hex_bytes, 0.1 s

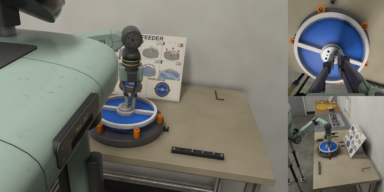R -34 487 911, -1 100 0, 99 1 15, 9. Base. Camera 589, 2 45 89, 100 -4 0

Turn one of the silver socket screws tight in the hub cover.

7FF7EF8007FA804AC6F50800800800
